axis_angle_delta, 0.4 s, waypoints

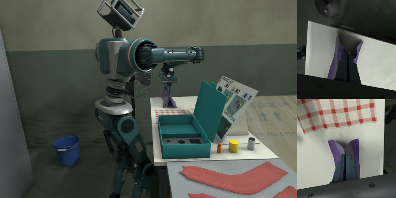R 405 -40 944, 0 2 -100, -82 57 2, 2. L 562 165 942, 0 -1 -100, 82 -57 0, 2. Base. Camera -571 -1071 1309, 58 76 -28, 79 -61 -3

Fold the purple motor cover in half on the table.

right position: -4.4 2.8 4.8; rotation: -0.40 -0.67 0.63 0.6; gripper: 0.3
left position: -4.2 3.1 4.9; rotation: -0.63 -0.70 -0.34 0.5; gripper: 0.3
base: 0.0 0.0 0.0
